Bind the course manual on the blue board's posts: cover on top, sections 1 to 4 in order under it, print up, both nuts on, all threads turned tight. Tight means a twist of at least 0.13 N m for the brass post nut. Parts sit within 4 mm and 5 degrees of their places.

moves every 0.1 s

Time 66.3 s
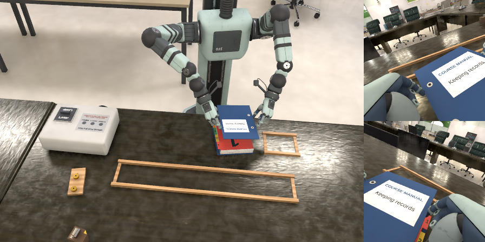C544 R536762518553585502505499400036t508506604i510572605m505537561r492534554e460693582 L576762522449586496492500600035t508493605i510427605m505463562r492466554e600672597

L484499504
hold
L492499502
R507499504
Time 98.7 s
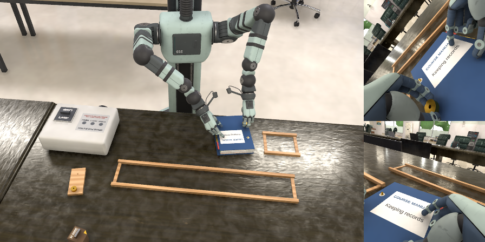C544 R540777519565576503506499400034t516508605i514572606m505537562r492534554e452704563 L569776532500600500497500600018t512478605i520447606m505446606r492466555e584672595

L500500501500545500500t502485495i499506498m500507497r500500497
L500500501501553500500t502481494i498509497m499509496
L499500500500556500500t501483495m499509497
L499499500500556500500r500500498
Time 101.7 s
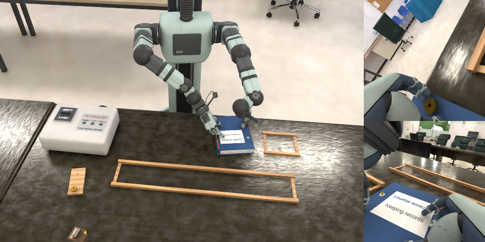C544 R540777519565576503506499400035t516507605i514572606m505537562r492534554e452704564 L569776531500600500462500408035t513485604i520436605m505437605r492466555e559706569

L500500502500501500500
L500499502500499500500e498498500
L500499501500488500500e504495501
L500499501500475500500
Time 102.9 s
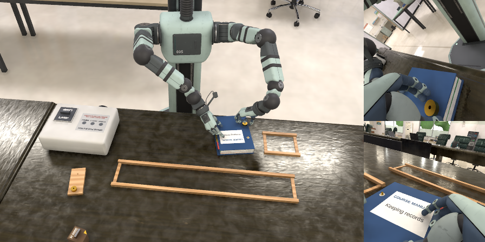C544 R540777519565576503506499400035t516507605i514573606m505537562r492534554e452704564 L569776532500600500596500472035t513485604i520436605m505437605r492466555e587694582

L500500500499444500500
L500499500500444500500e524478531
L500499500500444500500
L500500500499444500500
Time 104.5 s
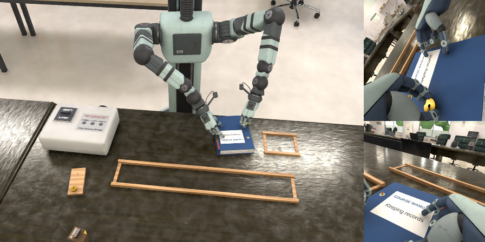C544 R540777519565576503506499400035t516507605i514573606m505537562r492534554e452704564 L569776532500600500555500583016t514475604i519446605m505445605r492466552e597678600

L500500500500557500500r500500498
L500499500500557500500t499486496i500507498m499508497r500500498
L499499500500557500500m499508498r500500498
L499499500500557500500
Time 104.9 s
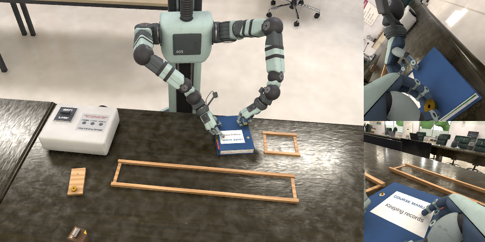C544 R540777519565576503506499400035t516507605i514573606m505537562r492534554e452704564 L569776532500600500599500515015t514475604i520447604m505446605r492466549e595685592

L499499500500557500500r500499498
L499500501500557500500
L498500501501556499500
L498500501501556499500
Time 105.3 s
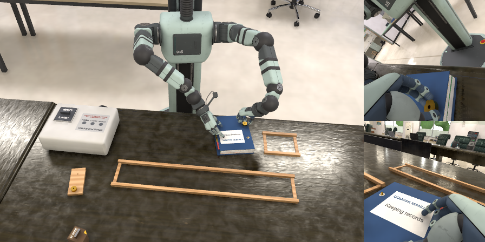C544 R540777519565576503506499400035t516507605i514572606m505537562r492534554e452704564 L569776532500600500578500437015t514475604i520448604m505447605r492465548e584696579

L498500501500556499500i499505499r500499499
L498500501500556500500e463516483
L498500501501557499500
L498500501501556499500t499487496i499504499m500505498
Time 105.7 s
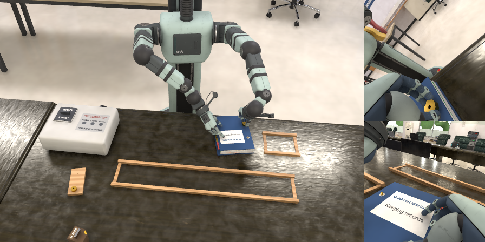C544 R540777519565576503506499400035t516507605i514572606m505537562r492534554e452704564 L570776532500600500506500400015t514476604i520448605m505447605r492464547e570703572

L498500501500548499500t499494498i500502499m500502499
L498500501500537500500t499500500i500500499m500499500
L498500501500522500500t499500500i500499500
L498500501500509500500t499500500m500499500
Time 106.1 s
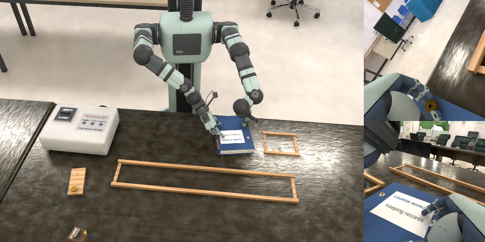C544 R540777519565576503506499400035t516507605i514572606m505537562r492534554e452704564 L569776531500600500461500408019t514478605i520446605m505446605r492464547e558704569

Lt499500500i500499500m500499500
Lt499502500i500498500m500498500
Lt499506500i500494500m500493500r500501502
Lt499508499i499492500m500492500r500501504
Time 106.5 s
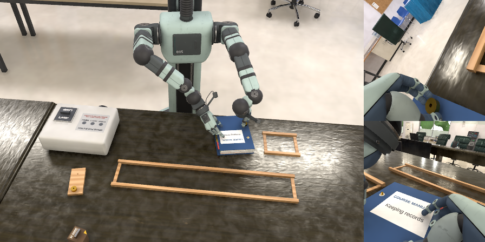C544 R540777519565576503506499400035t516507605i514573606m505537562r492534554e452704564 L569776532500600500460500408027t513481605i520442605m505441605r492465548e557704569

Lt499505500r500502505
Lm501497500r500501505
L501500501r500501504
L501501501i500500501r500500503
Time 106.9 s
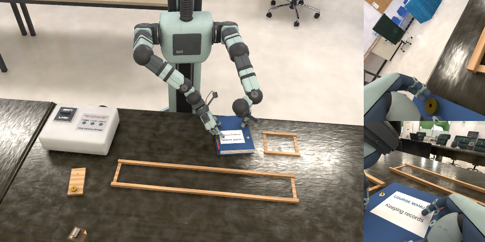C544 R540777519565576503506499400035t516507605i514573606m505537562r492534554e452704564 L569776532500600500461500408035t513485605i519437605m505437605r492466554e557704569

L501501501500495500500
L500501501500484500500
L500500501500470500500
L500500501500458500500
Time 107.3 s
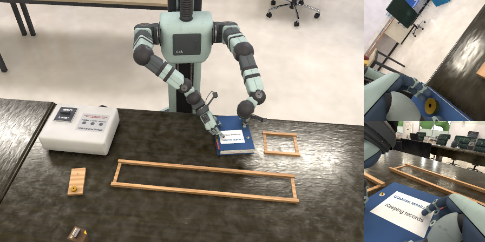C544 R540777519565576503506499400035t516507605i514573606m505537562r492534554e452704564 L569777532500600500491500400035t513485605i520437606m506437605r492466555e562703570

L501500502500452500500
L501499501500450500500
L500499501499449501500
L500500501499449501500
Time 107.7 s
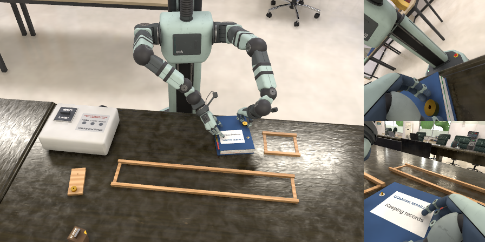C544 R540777519565576503506499400035t516507605i514573606m505537562r492534554e452704564 L569777532500600500561500421035t513485605i520437606m506437605r492466555e577701574

L500500501500450500500
L500499500500450500500
L499499500499450500500
L500499500499450501500
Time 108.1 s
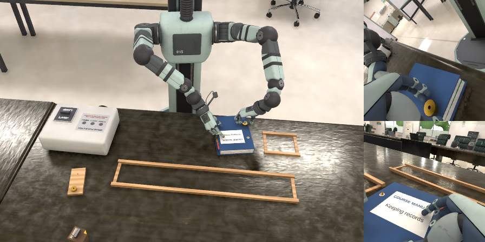C544 R540777519565576503506499400035t516507605i514573606m505537562r492534554e452704564 L569777532501600500599499483035t513485605i520437606m506437605r492466555e588692584

L500500500499450501500
L500500500500449500500e522482528
L500499500500449500500
L500499499499450500500
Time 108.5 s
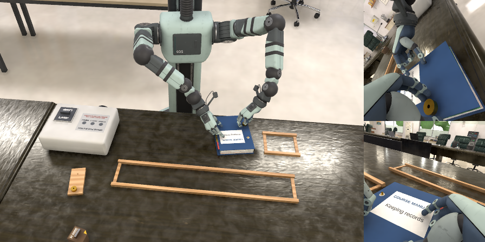C544 R540777519565576503506499400035t516507605i514573606m505537562r492534554e452704564 L569777532500600501583500555035t513485605i520437606m506437605r492466555e598683596

L500500499499450500500
L499500499499449500500
L499499499499449500500t500496500i500505500m500504500
L500499499500450500500t500492500i500508500m500507500
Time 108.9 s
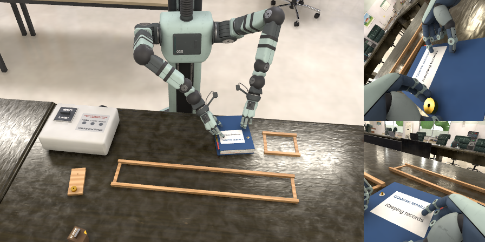C544 R540777519565576503506499400035t516507605i514573606m505537562r492534554e452704564 L569777532500600500523500597031t513483605i520440606m506439605r492466555e596677600

L500499499499455500500t500490500i500511500m500510500
L499500499499463500500t500489500i500507500m500511500
L499500500500482500500t500496500i500501499m500505500
L500500500500508500500t501498499i500505499m500501499
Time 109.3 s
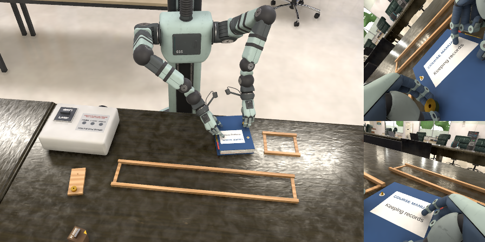C544 R540777519565576503506499400035t516507605i514572606m505537562r492534554e452704563 L569776532500600500485500599018t512476605i520445606m506446606r492466555e585673595

L500501501500530500500t502491497i499508498m499504497r500500499
L500501501501546500500t502488496i499509498m499506497r500500497
L500500501501554500500t501488496
L500500501500557500500t501487496i498509497m500507497
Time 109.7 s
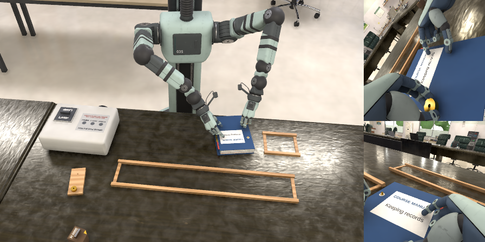C544 R540777519565576503506499400035t516507605i514573606m505537562r492534554e452704563 L569777532500600501550499587016t513475604i521447606m504446605r492466552e596678600

L500500501499557500500t501486495i498510496r500500498
L499499501500556500500t501485495m500508497r500500498
L499499501500556500500i498510497r500500498
L499499501500557500500r500500498
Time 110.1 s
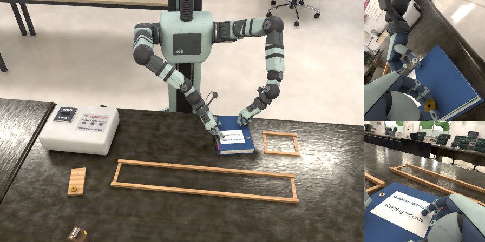C544 R540777519565576503506499400035t516507605i514572606m505537562r492534554e452704564 L569777532500600499598500522015t513475604i520447605m504447605r492466550e595685593

L499499501501556499500
L499500501501556499500m501507497r500499498
L499500502501556500500
L499500502501556500500
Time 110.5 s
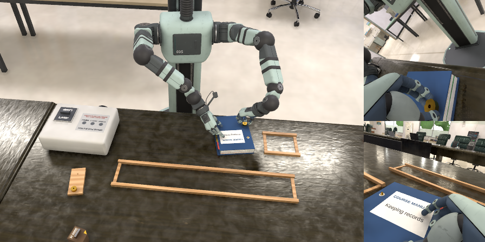C544 R540777519565576503506499400035t516507605i514572606m505537562r492534554e452704564 L569777532500600500582500442015t513475604i520448606m505447605r492465548e585696580

L499500502500556499500
L500500502500556499500i499509497r500499499
L500500501501556499500
L499500501501555499500
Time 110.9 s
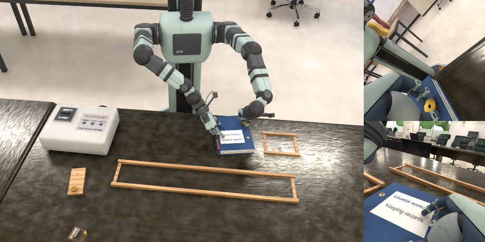C544 R540777519565576503506499400035t516507605i514572606m505537562r492534554e452704564 L569777532500600500512500401015t513476604i521448605m505447605r492464547e571704572

L499499501500550499500t500492498i499504499m500503499
L500499501500540500500t499500500i499500500m499500500r500501501e469500496
L500499501501526500500t500501500i499500500m500499500
L500500501500512500500i499500500
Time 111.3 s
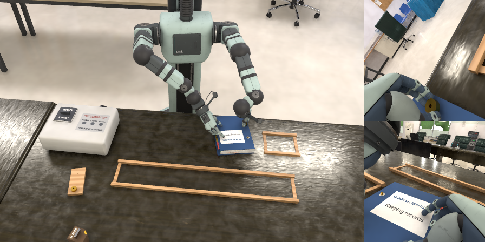C544 R540777519565576503506499400035t516507605i514573606m505537562r492534554e452704564 L569776532500600500462500407019t513478605i520446606m505446605r492465548e558704569

L500500501t500501500i500499500m501499500
Lm500499500
Lt499505500i500495500m500495500
Lt499508500i500489499m500491500r500501503
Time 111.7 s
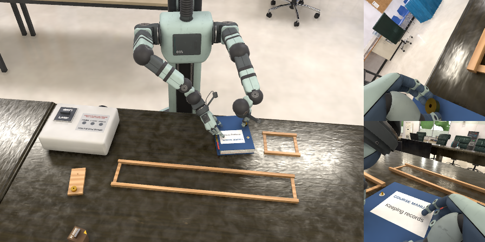C544 R540777519565576503506499400035t516507605i514573606m505537562r492534554e452704564 L569776532500600500461500408025t513480605i520443606m505443605r492465548e558704569

Lt500506500i499491499m500493500r500501505
Lt500503500i500496499r500501505
Lr500500504
Li500501500
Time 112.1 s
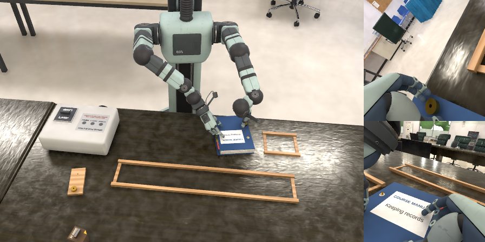C544 R540777519565576503506499400035t516507605i514573606m505537562r492534554e452704564 L569776532500600500461500408035t513485605i520437605m505437605r492466554e558704569

L500501500500498500500r500500502
L500501500500488500500
L501500501500476500500
L501500501500463500500
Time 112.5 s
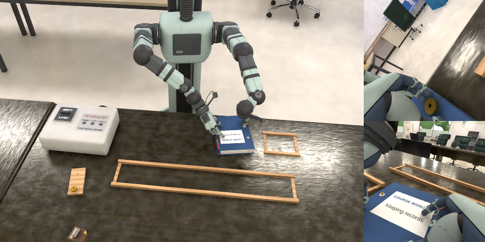C544 R540777519565576503506499400035t516507605i514573606m505537562r492534554e452704564 L569777532500600500485500401035t513485605i520437605m505437605r492467555e562704570

L501500501500454500500
L500500501500450500500
L500499501500449500500
L500499501500450501500
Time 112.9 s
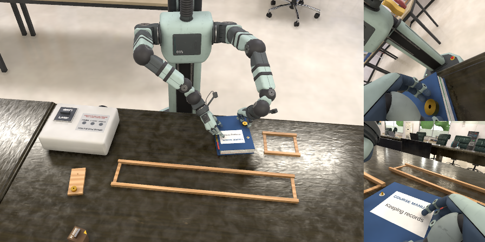C544 R540777519565576503506499400035t516507605i514573606m505537562r492534554e452704564 L569777532500600500556500417035t513485605i520437605m505437605r492467555e575702574

L500500501499450501500
L500500501499450500500
L500499500500450500500
L500499500500450500500
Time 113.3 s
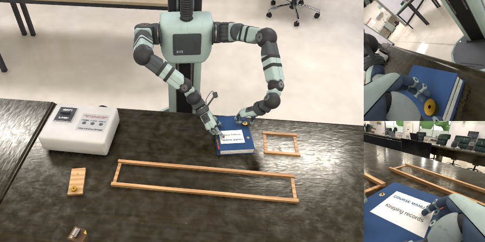C544 R540777519565576503506499400035t516507605i514573606m505537562r492534554e452704564 L569777532500600500597500477035t513485605i520437605m505437605r492467555e588693582

L500500500499450500500
L500500500499450500500
L500500500499450501500
L500499500499450501500e515485525
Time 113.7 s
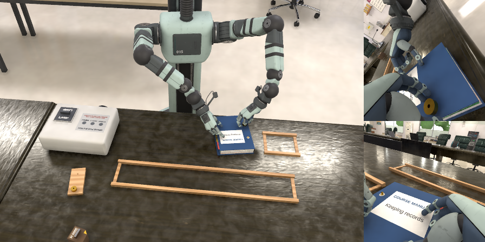C544 R540777519565576503506499400035t516507605i514573606m505537562r492534554e452704564 L569777532500600500587500549035t513485605i520437605m505437605r492467555e596684594

L500499499499449500500
L499499499500450500500
L499500499500450500500t500498500i500501500m500501500
L499500499499449500500t500494500i500505500m500505500e482487495
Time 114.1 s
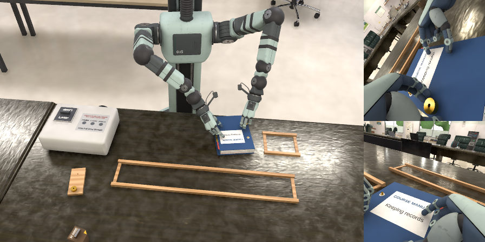C544 R540777519565576503506499400035t516507605i514573606m505537562r492534554e452704564 L569777532500600501530499595034t513484605i520438605m505438605r492467555e596678600

L499499499499451499500t500491500i500508500m500508500
L500499499499460500500t500489500i500510500m500510500
L499500499499473500500t500496500i500504500m500503500
L499500499500498500500t500495498m500501499r500500499
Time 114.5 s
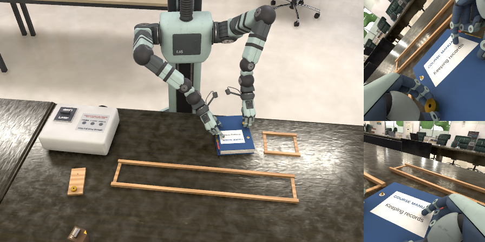C544 R540777519565576503507499400035t516507605i514573606m505537562r492534554e452704564 L569777532500600500482500598019t512477605i520445605m505445605r492467555e585673595

L500500500501522500500t502489496i499503499m500503498r500500498
L501500500501541500500t502484495i499506498m500507497r500500497e529509513
L501500500500551500500
L500499499499556500500i499508498m500508498r500500498
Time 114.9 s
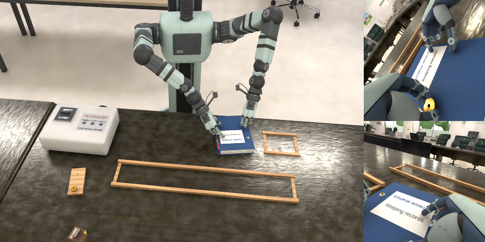C544 R540777519565576503506499400035t516507605i514573606m505537562r492534554e452704564 L569777532500600501541499591016t514475604i520446605m505445604r492466553e594676599

L500499499500557500500i499507498r500500498
L500499500500558500500t499485495r500500498
L500500500500558500500r500500498
L499500500500557500500
